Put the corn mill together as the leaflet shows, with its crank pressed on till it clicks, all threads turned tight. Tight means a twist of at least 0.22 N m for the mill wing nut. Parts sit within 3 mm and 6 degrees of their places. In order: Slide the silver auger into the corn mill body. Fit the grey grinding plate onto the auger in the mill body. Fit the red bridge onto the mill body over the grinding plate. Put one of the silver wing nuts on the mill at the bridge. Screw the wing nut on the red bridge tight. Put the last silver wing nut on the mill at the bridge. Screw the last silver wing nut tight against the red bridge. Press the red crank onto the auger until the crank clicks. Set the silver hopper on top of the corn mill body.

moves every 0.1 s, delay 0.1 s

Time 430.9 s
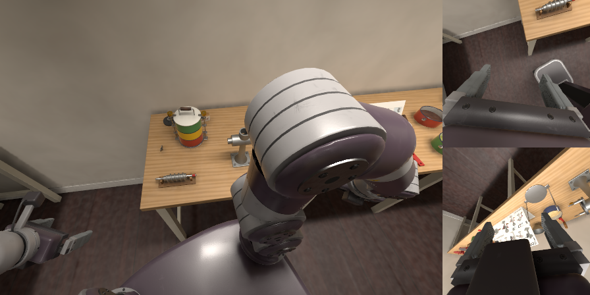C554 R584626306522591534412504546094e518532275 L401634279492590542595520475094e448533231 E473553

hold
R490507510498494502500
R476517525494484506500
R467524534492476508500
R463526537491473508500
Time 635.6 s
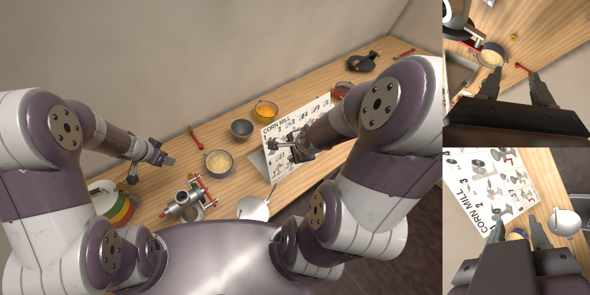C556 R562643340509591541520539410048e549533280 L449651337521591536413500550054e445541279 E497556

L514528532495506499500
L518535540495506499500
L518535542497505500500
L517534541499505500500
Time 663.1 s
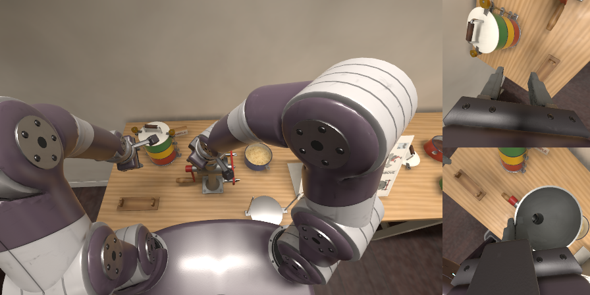C556 R480638331470590533560491580006e529534279 L427644333487591540523542412049e447536270 E497556

R502504500
R501503499
R501503499
hold
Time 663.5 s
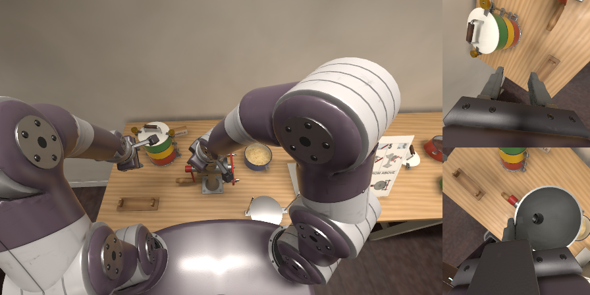C556 R480641331470590533559491580006e527535280 L427644333487591540523542412049e447536270 E497556

hold
R502499500
hold
hold
hold
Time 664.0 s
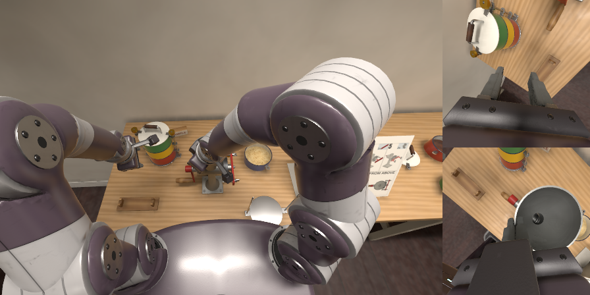C556 R480642331470590533560491580006e526535281 L427644333487591540523542412049e447536270 E497556

hold
R502498500
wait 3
R502503500
R502507500
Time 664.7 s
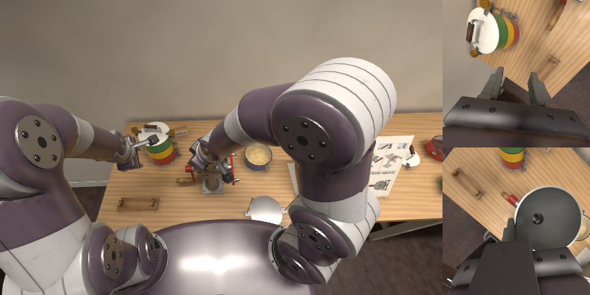C556 R480642331470590533560491580006e526535281 L427644333487591540523542412049e447536270 E497556

R502507500
R502505501
R502504500
R502503500
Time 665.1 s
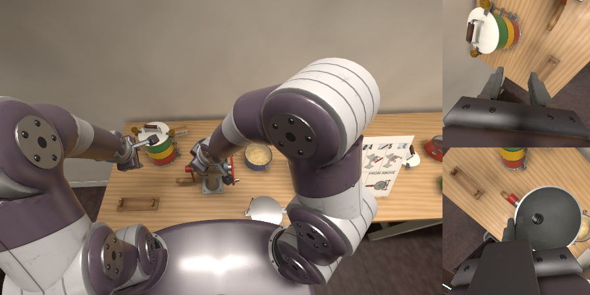C556 R480645331470590533559491580006e525537283 L427644333487591540523542412049e447536270 E497556

hold
hold
hold
R502503500499500500520
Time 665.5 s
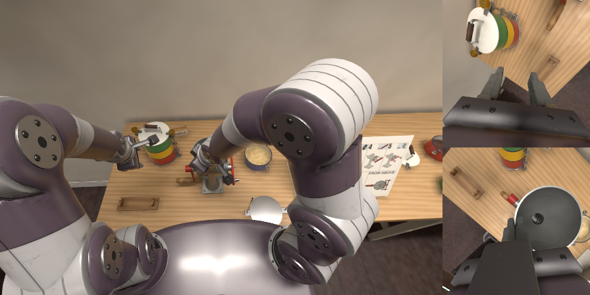C556 R480645331470589533559491580006e525537283 L427644333487591540523542412049e447536271 E497556

hold
hold
R501499500500500500500
R504490496
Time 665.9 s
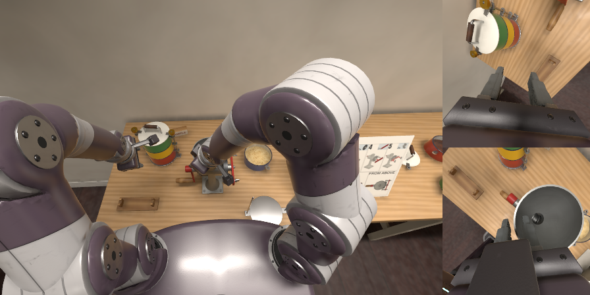C556 R481646331470590533559491580026e524537283 L427644333487591540523542412049e447536270 E497556

R510474491
R518465489501500501503
R526467491
R533474497500500500507
